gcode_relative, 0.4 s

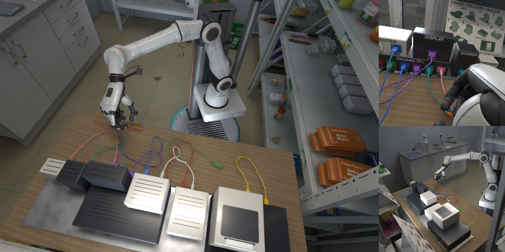R 319 -547 94, 30 27 -92, 73 -68 3, 10, tips 24 45 154, 25 89 157, 9 62 105, -14 57 94, -30 55 85. Base. Camera 854 -434 810, -54 18 -82, 24 97 5

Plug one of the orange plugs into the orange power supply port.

G91 G1 X-49.7 Y-12.8 Z-35.9 A0.5 B1.1 C13.7 S9.6
